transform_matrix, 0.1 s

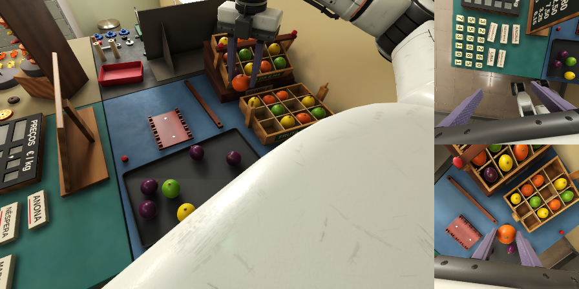R 433 -417 197, 0 1 -100, -92 -40 -1, 50. L 364 249 280, 0 0 -100, 0 -100 0, 128. Base. Head -42 52. Camera 126 -50 515, 46 -41 -79, -67 -74 0
right matrix: 0.396 -0.918 0.004 0.433 -0.918 -0.396 0.006 -0.417 -0.004 -0.006 -1.000 0.197; gripper: 0.050
left matrix: 1.000 0.002 0.000 0.364 0.002 -1.000 -0.002 0.249 0.000 0.002 -1.000 0.280; gripper: 0.128
base: 0.000 0.000 0.000
head: -0.732 0.908

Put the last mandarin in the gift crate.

right matrix: 0.392 -0.920 0.003 0.414 -0.920 -0.392 0.004 -0.460 -0.002 -0.004 -1.000 0.196; gripper: 0.048
left matrix: 1.000 0.002 0.000 0.364 0.002 -1.000 -0.001 0.249 0.000 0.001 -1.000 0.279
head: -0.730 0.908
